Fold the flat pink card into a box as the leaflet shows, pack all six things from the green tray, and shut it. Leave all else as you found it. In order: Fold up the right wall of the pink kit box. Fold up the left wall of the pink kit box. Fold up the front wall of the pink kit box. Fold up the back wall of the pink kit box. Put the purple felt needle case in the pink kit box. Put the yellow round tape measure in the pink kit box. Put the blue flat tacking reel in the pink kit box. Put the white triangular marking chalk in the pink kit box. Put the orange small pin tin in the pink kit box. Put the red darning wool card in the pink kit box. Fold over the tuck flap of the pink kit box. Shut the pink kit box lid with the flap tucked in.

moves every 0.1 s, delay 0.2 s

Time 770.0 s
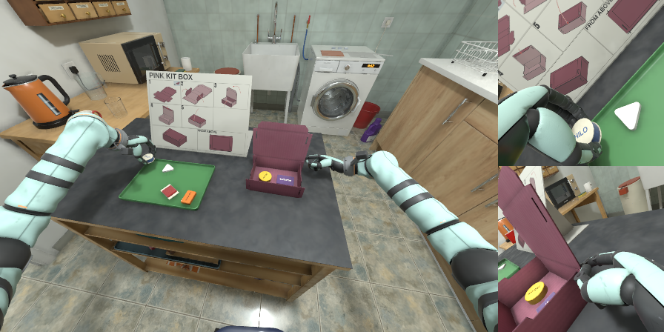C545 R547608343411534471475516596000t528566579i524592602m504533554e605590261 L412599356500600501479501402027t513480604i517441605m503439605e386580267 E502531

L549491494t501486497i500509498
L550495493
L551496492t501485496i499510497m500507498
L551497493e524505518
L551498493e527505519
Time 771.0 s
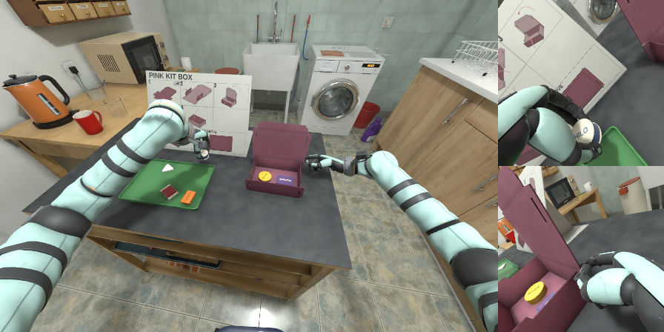C545 R547608343411534471475516595000t528566579i524592602m504533554e605590261 L467594349500600500479500402026t513480604i517441605m503440605e408580284 E502531

L549497492
L550497492
L549497493
L549499493
L546506493
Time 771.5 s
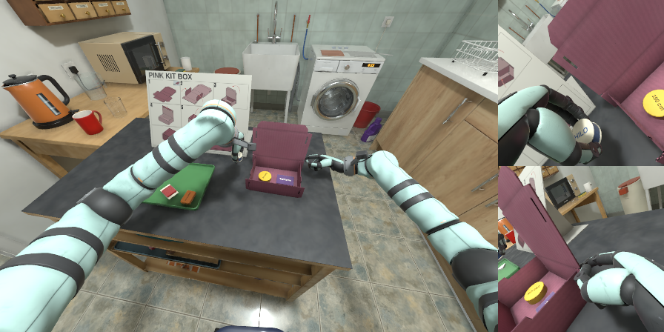C545 R547608343411534471475516596000t528566579i524592602m504533554e605590261 L492593346500600500479500402026t513480604i517442605m503440605e424579290 E502531

L540516495
L525529497
L509537499
L501532500
L499523500
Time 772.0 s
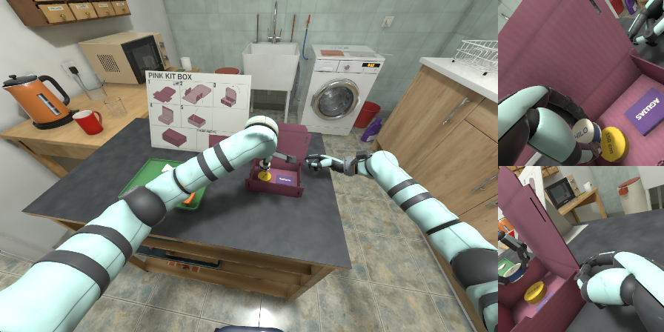C545 R547608343411534471475516596000t528566579i524592602m504533554e604590261 L512603344499600500479500402026t513480604i517442605m503440605e442580291 E502531

L499511499t502487497i500507499m500505499
L499502499t501489498i500506499m500504499
hold
hold
hold
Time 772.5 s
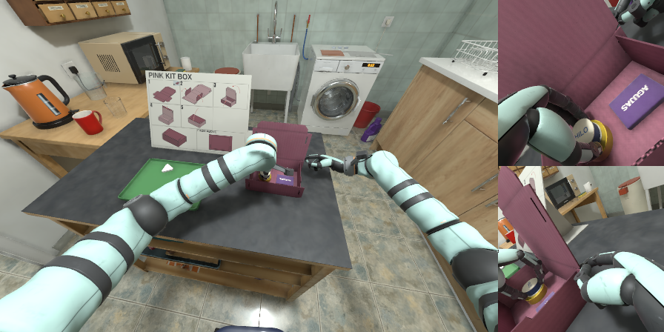C545 R547608343411534471475516596000t528566579i524592602m504533554e604590261 L513612344500600500479500402027t513480604i518441605m503440605e442585289 E502531

hold
L498498499
hold
L498498499
hold
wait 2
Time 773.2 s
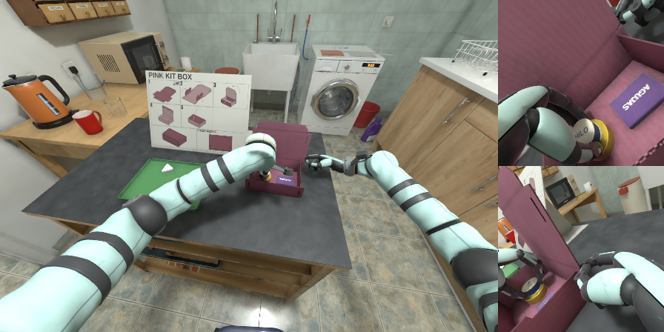C545 R547608343411534471475516596000t528566579i524592602m504533554e604590261 L512612344500600500479500402027t513480604i518441605m503440605e442585289 E502531

Lt500494499i500503499m500502499
L499499499t500499500i500501500m500501500
Lt500501500i500499500m500499500
Lt500502500i500498500m500498500
L499498498t500502500i500498500m500497500
L499497498t500503500i500497500m500497500
L499495499t500508500i500492500m500492500
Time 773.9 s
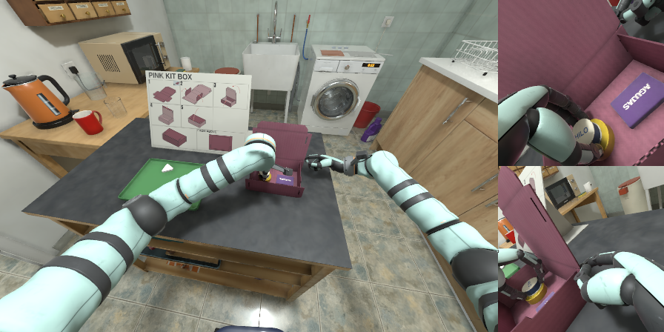C545 R547608343411534471475516596000t528566579i524592602m504533554e604590261 L512612344500600500479500402031t513482605i518439605m503438605e441585289 E502531

L499491499t500508500i500492500
L499477499m501496500
L497463499
L488458500
L477460501500498500500
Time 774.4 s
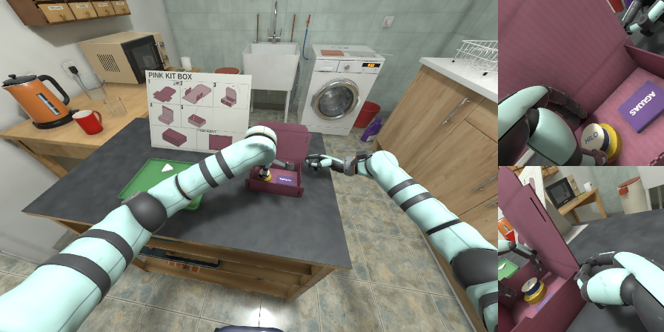C545 R547608343411534471475516595000t528566579i524592602m504533554e604590261 L512605344500600500479500402047t513490605i518431605m503430605e442583290 E502531

L463474503500494500500
L452490504499490500500
L446498504499489500500
L446500504500490501500
L446501505500490501500
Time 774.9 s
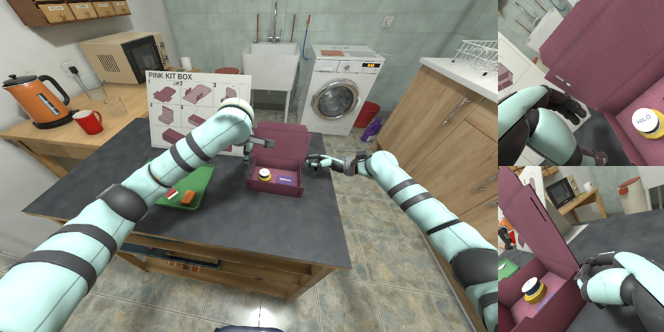C545 R547608343411534471475516595000t528566579i524592602m504533554e605590261 L491592346501600500491500400048t513491605i518430605m504430605e428578291 E502531

L446501505500490500500
L446500504500491500500
L446500504499491501500
L447501504499490501500
L447501505500490500500
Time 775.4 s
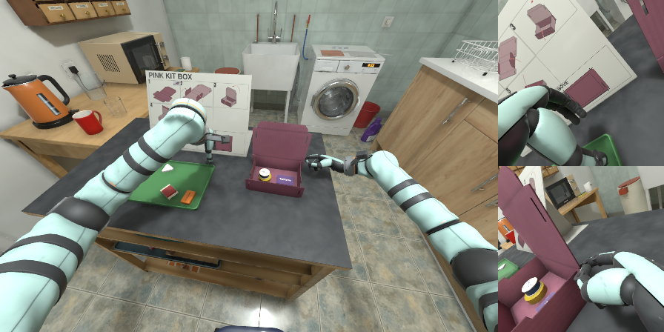C545 R547608343411534471475516596000t528566579i524592602m504533554e605590261 L462593350500600500509500400048t513491605i518430605m504430605e409580284 E502531

L447500505500491500500
L447500504500491501500
L449501504500489501500
L451503504500488500500
L458512503500492500500
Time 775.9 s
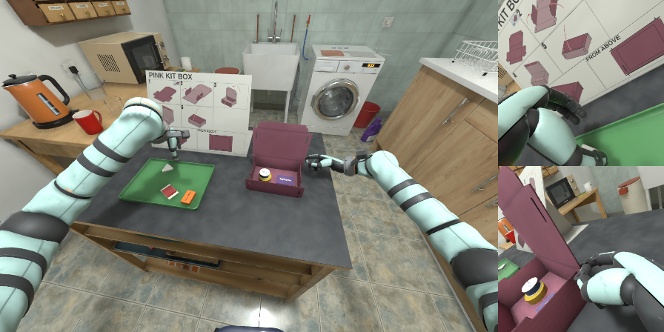C545 R547608343411534471475516596000t528566579i524592602m504533554e605590261 L435594352500600500526500403048t513491605i518430605m504430605e397579278 E502531

L467519502
L482513501501499501500
L495503499
hold
L501498499
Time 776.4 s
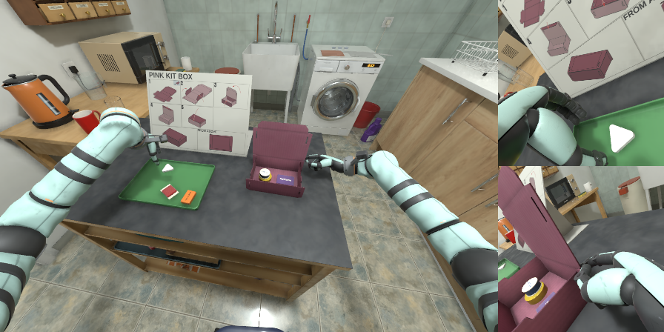C545 R547608343411534471475516596000t528566579i524592602m504533554e605590261 L418601354500600500535500406048t513491605i518430605m504430605e390580271 E502531

L501499499499500500500
L506505496493500497500
L511511492487500495500
L512514492486500495500
L511514493487500495500
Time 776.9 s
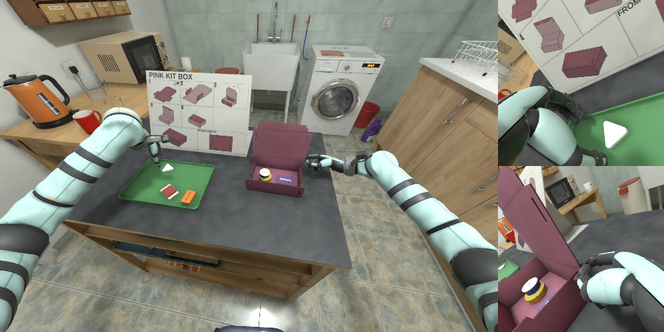C545 R547608343411534471475516596000t528566579i524592602m504533554e605590261 L421604352504599490535489407048t513491605i518430605m504430605e392580273 E502531

L507515495492500497500
L503515497
L501510498
L500503497
L497500493
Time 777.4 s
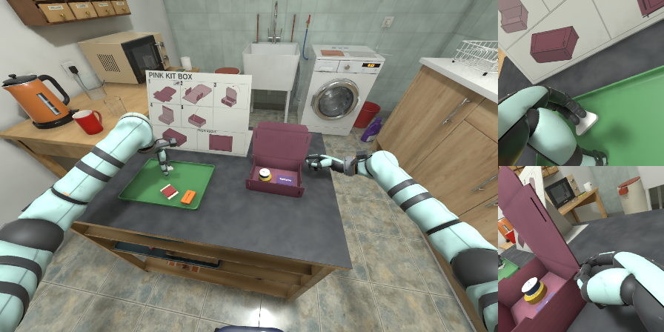C545 R547608343411534471475516596000t528566579i524592602m504533554e605590261 L424612350508597478534476409048t513491605i518430605m504430605e395582274 E502531

L495500490
L494500488
L494500488
L496498493
L499496499500500500500
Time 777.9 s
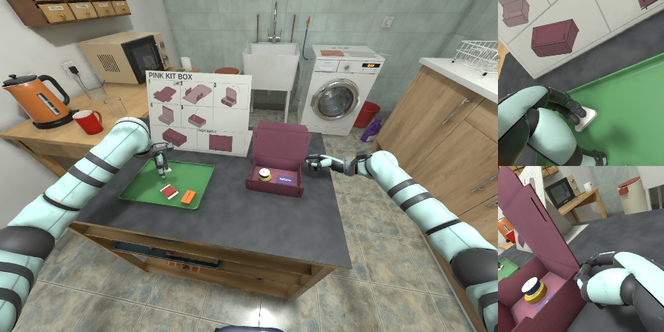C545 R547608343411534471475516595000t528566579i524592602m504533554e605590261 L422612346508597478534477409048t513491605i518430605m504430605e391582271 E502531

L498495507506500502500
L496495513512500505500
L495495515514500506500
L496495515514500505500
L498497509509500503500
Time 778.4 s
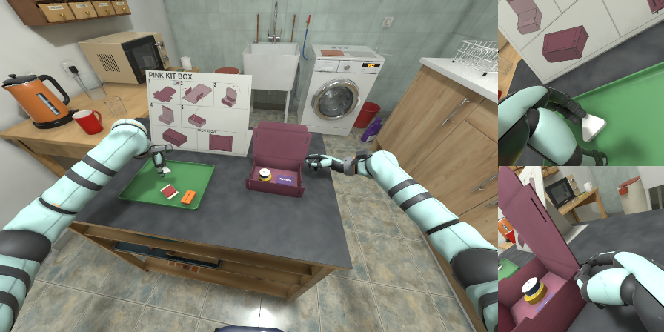C545 R547608343411534471475516596000t528566579i524592602m504533554e605590261 L420610351502600492535492407048t513491605i518430605m504430605e391583270 E502531

hold
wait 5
L500499499
hold
hold
hold
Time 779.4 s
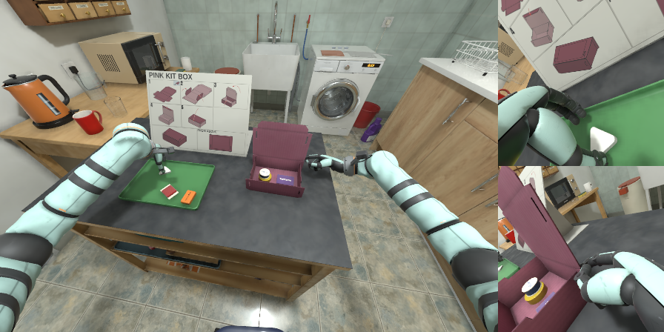C545 R547608343411534471475516596000t528566579i524592602m504533554e605590261 L420610354500600500535500406048t513491605i518430605m504430605e391584269 E502531

L501505499
L501511500
L500511500
L500508499
hold
hold
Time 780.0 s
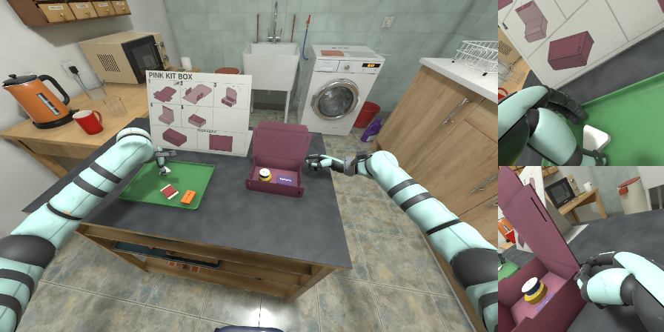C545 R547608343411534471475516595000t528566579i524592602m504533554e605590261 L420615354500600500535500406048t513491605i518430605m504430605e391586268 E502531

hold
L500499499t500493500i500506500m500506500
Lt500488500i500511500m500511500
Lt500488500i500512500m500512500
Lt500496500i500502500m500501500
Lt501491498i500504499m500501499
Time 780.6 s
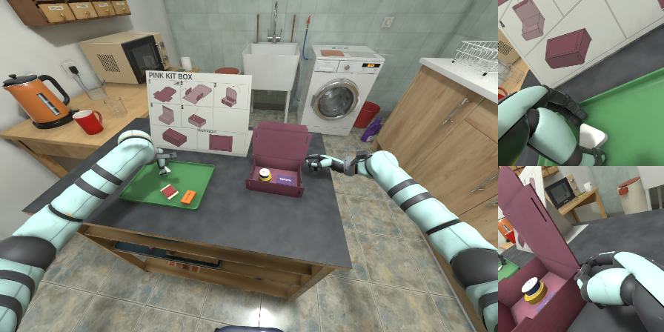C545 R547608343411534471475516596000t528566579i524592602m504533554e605590261 L420616354500600500535500406037t513485605i518435605m504435605e391587268 E502531

Lt501485496i500508498m500503498
L500490499t501485496m500505498
L501472499500502500500t501486496i499510498m500508498
L508458498500503500500
L518454496500503500500m501509498
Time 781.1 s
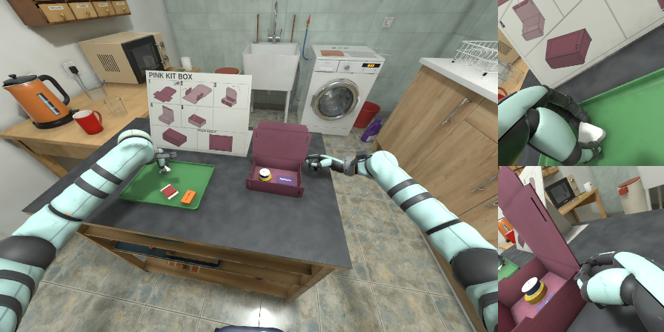C545 R547608343411534471475516595000t528566579i524592602m504533554e605590261 L420613354500600500535500406026t513479604i519441605m503438605e391584269 E502531

L531463495500505500500i499508498m501508498
L543477495500509500500
L550488494500511500500
L553494493500511500500
L553497492500509499500
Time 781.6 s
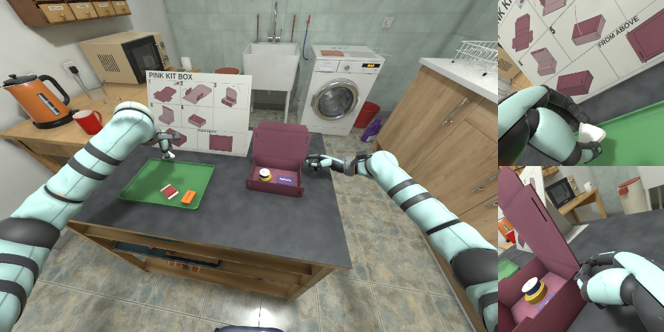C545 R547608343411534471475516595000t528566579i524592602m504533554e605590261 L436595353499600500523500403026t513479604i518442605m503439605e398579278 E502531

L553497492500509499500
L553497493500509499500
L552497493500509499500
L552497492500509500500t500486496
L552497492500508500500
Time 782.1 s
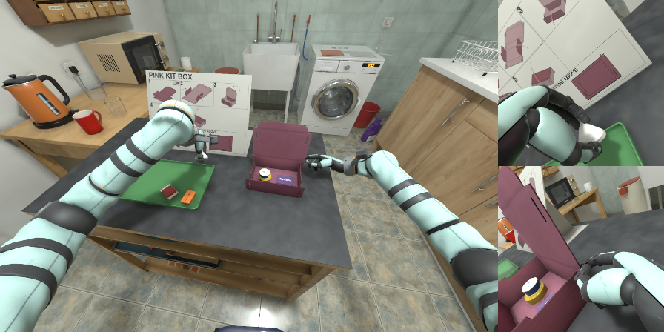C545 R547608343411534471475516596000t528566579i524592602m504533554e605590261 L463594349500600500507500400026t513479604i518442605m503439605e409580284 E502531

L553497493500508499500
L552497493500509499500
L551498492500510499500
L550500492500511499500
L542509495501508500500
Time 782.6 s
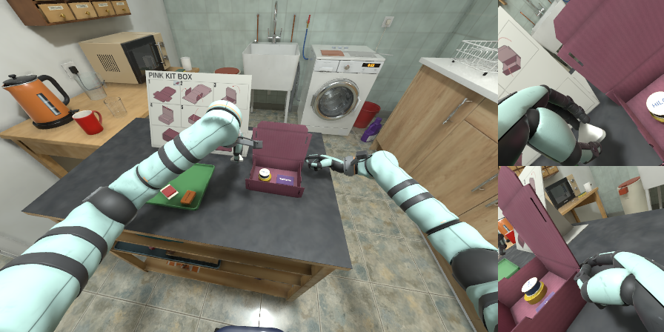C545 R547608343411534471475516596000t528566579i524592602m504533554e605590261 L495593345499600500488500401026t513479604i518442605m503439605e433578292 E502531

L530526497501504499500
L516533499
L505527500
L499517500
L498507499
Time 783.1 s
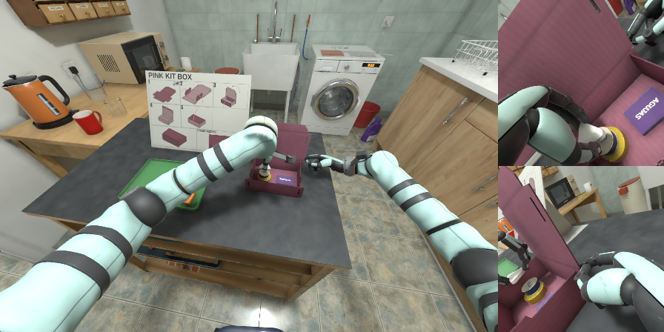C545 R547608343411534471475516596000t528566579i524592602m504533554e604590261 L513605344500600500479500402026t513479604i518442605m503439605e442582290 E502531

hold
hold
hold
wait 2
L498498499
hold
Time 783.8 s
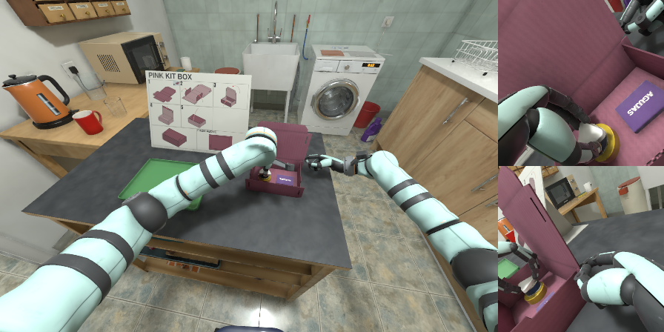C545 R547608343411534471475516596000t528566579i524592602m504533554e604590261 L513608344500600500479500402026t513479604i518442605m503439605e442583290 E502531

hold
L499498499
hold
Lt499489498i499506499m501506499
L499499499t500496500i500502500m500502500
Lt500501500i500499500m500499500
Lt501501500i500499500
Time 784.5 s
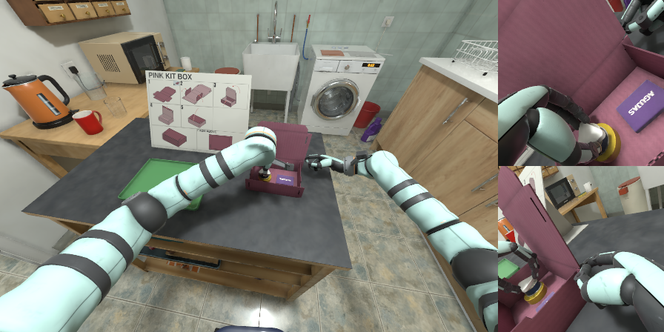C545 R547608343411534471475516596000t528566579i524592602m504533554e604590261 L512608344500600500479500402027t512480604i518442605m503438605e442583290 E502531

L499497499t501501500i500498500m500498500
L499496499t500502500i500498500m500498500
L499493498t500506500i500493500m500494500
L498478498m501495500
L496465498m501498500
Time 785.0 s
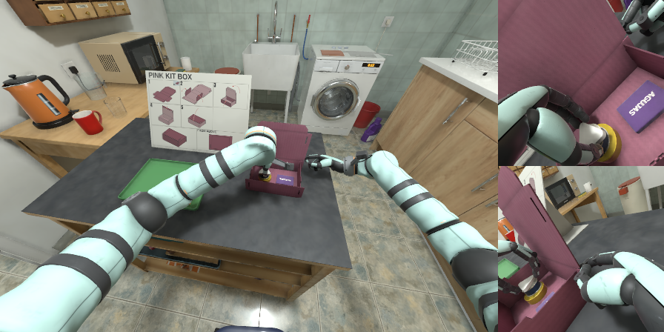C545 R547608343411534471475516596000t528566579i524592602m504533554e604590261 L512607344500600500479500402034t512483604i518438605m502435605e442583290 E502531

L489465496500503500500t500502500i499498500
L482471493500507501500
L482482493500512501500t500501500
L484492494500516500500
L481497493499518500500
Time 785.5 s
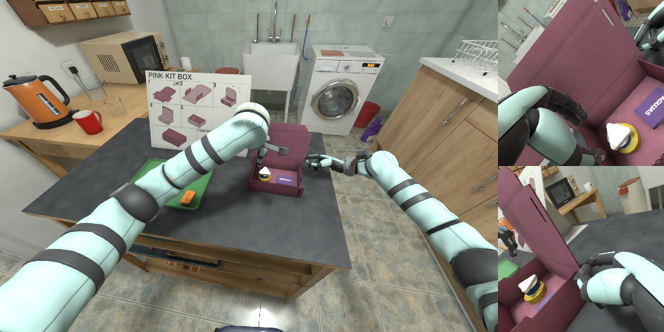C545 R547608343411534471475516596000t528566579i524592602m504533554e604590261 L507592342500600501471500404042t512487604i518433605m503432605e438578292 E502531

L477499492499518500500
L475499491500518500500
L475499491500518500500
L475500491499518500500
L474501491499518500500
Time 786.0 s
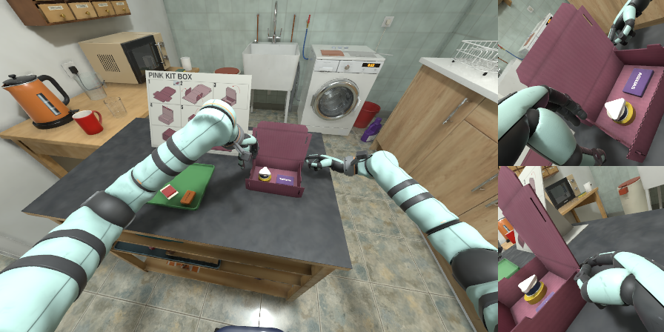C545 R547608343411534471475516596000t528566579i524592602m504533554e605590261 L496592339499600501441500419042t512488604i517433605m503432605e425580289 E502531

L474500491499518500500
L474500491499518500500
L475500491500518500500e485506491
L475500491500518500500e487505491
L475500491499518500500e487502492
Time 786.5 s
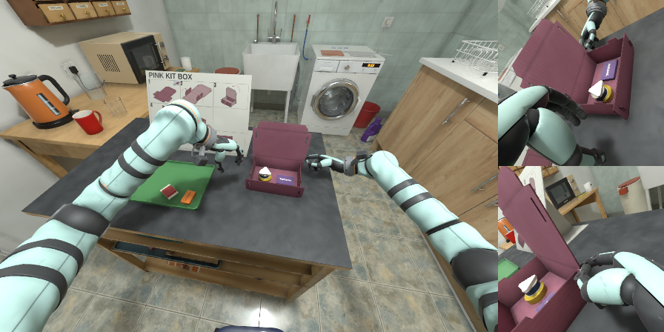C545 R547608343411534471475516596000t528566579i524592602m504533554e605590261 L482593334500600501417500445042t512488604i517433605m503432605e412583284 E502531

L475500491499518500500
L475500491499518500500
L475500491499518501500
L475500491499518501500
L476500491500518500500
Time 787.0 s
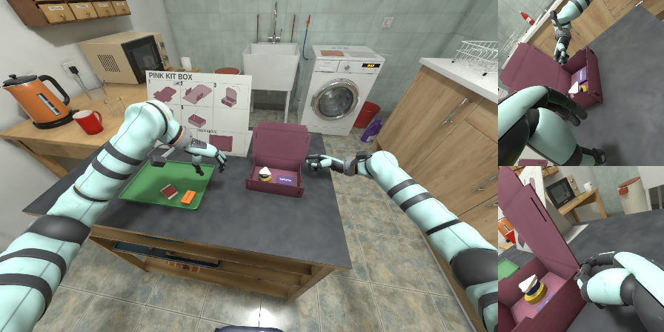C545 R547608343411534471475516596000t528566579i524592602m504533554e605590261 L467593329500600500402500480042t512488604i517433605m503432605e402584278 E502531

L478500492500518500500
L482500494499518500500
L486500495499518501500
L488502495500517501500e503497503
L483511493500511500500
